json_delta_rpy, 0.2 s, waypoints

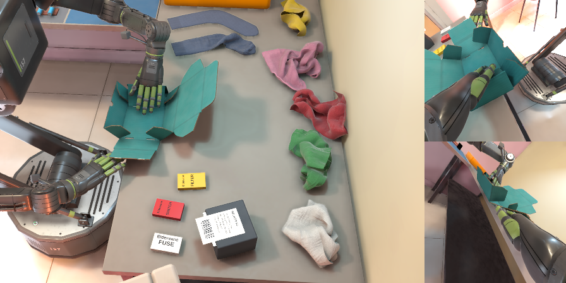R 327 -253 730, 35 29 -89, 47 76 44, 27, tips 55 104 74, 26 141 100, 5 151 105, -18 145 98, -39 123 85. L 399 111 775, -21 21 -95, 2 98 22, 30, tips 56 -104 75, 27 -144 97, 4 -154 101, -18 -145 97, -40 -124 84. Base. Camera 698 -933 1853, -3 61 -79, 100 6 0

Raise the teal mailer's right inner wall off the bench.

{"right": {"position": {"x": 9.6, "y": -1.1, "z": 33.3}, "rotation": {"roll": 2.0, "pitch": 5.0, "yaw": 6.1}, "grip": 0.29, "thumb": {"thumb_x": -0.1, "thumb_y": 0.1, "thumb_z": 0.0}, "index": {"index_x": 0.0, "index_y": 2.3, "index_z": -3.6}, "middle": {"middle_x": -0.9, "middle_y": 2.8, "middle_z": -2.9}, "ring": {"ring_x": -0.1, "ring_y": 0.0, "ring_z": -0.6}, "little": {"little_x": -0.3, "little_y": -0.5, "little_z": 0.4}}, "left": {"position": {"x": -3.6, "y": 8.2, "z": -16.4}, "rotation": {"roll": 6.8, "pitch": 1.8, "yaw": 0.9}, "grip": 0.16, "thumb": {"thumb_x": -0.7, "thumb_y": 0.0, "thumb_z": -0.7}, "index": {"index_x": 0.1, "index_y": 0.0, "index_z": 0.1}, "middle": {"middle_x": -10.0, "middle_y": 26.5, "middle_z": 21.3}, "ring": {"ring_x": -0.1, "ring_y": 2.2, "ring_z": 2.4}, "little": {"little_x": -0.1, "little_y": 2.0, "little_z": 2.4}}, "base": {"forward": 0.1, "left": -0.1, "turn_left": 0.0}}
